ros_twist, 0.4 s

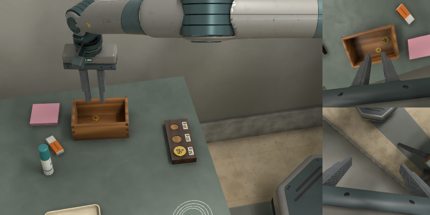R 515 87 219, 0 0 -100, 0 100 0, 128. L 585 674 92, 0 -1 -100, 72 69 -1, 27. Camera -227 1238 1057, 49 -49 -72, -70 -71 1

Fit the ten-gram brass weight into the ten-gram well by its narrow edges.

right_twist: {linear: {x: -0.001, y: 0.000, z: 0.001}, angular: {x: 0.00, y: 0.00, z: 0.00}}
right_gripper: {position: 0.128}
left_twist: {linear: {x: 0.001, y: -0.001, z: 0.001}, angular: {x: 0.01, y: 0.01, z: 0.00}}
left_gripper: {position: 0.027}
